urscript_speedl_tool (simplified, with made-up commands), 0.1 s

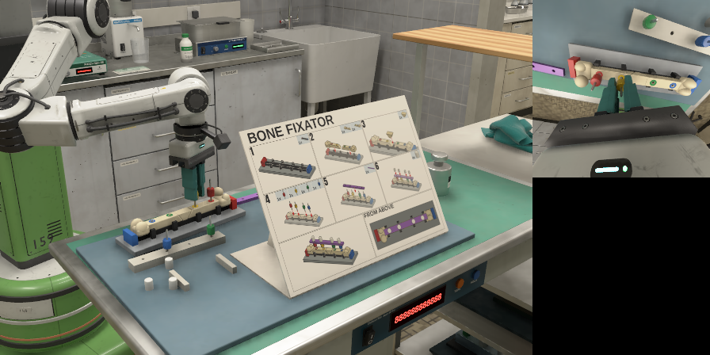R -155 511 1165, 0 100 -1, -48 0 -88, 15. Base. Camera 599, 0 38 93, 100 0 0

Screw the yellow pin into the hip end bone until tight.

speedl(in_tool([0.003, 0.004, 0.001, -0.02, -0.01, 1.97]), a=5)
rq_move(255)
set_base([0.000, 0.000, 0.00])
